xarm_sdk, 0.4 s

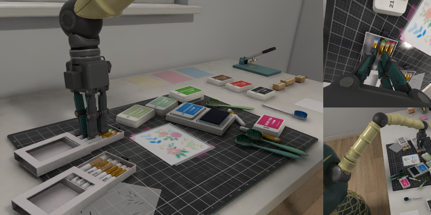R 849 -437 41, -11 11 -99, -80 58 16, 18. Camera 678 155 343, 3 -92 -38, -100 -6 6
arm.set_servo_cartesian([849.0, -436.8, 41.2, 171.0, 1.4, -126.0])
arm.set_gripper_position(133)

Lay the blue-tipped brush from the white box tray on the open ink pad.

arm.set_servo_cartesian([858.2, -443.2, 43.6, 170.9, 1.4, -125.5])
arm.set_gripper_position(110)
